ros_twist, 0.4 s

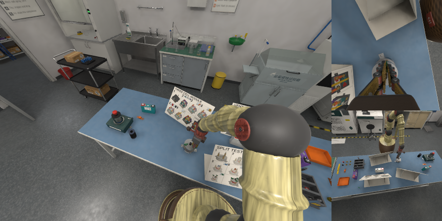R 453 77 109, 0 0 -100, -92 40 -1, 3. Base. Camera 54 212 921, 65 15 -75, 22 -97 0

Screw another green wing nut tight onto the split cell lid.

twist: {linear: {x: -0.001, y: 0.002, z: 0.000}, angular: {x: 0.00, y: 0.00, z: 0.01}}
gripper: {position: 0.018}
cmd_vel: {linear: {x: 0.000, y: 0.000}, angular: {z: 0.000}}
